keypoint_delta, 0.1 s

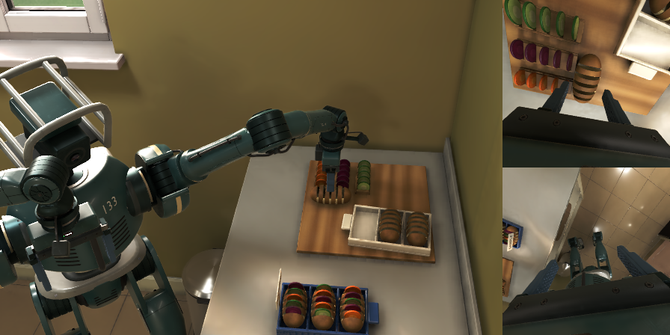R -364 759 701, 0 100 0, -86 0 -50, 110. L 157 1048 1265, 0 100 2, -15 2 -99, 63. Base. Camera 1136, -4 62 79, 100 7 0

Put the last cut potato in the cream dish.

R500500500 L501503500499501499499501499 B500500500
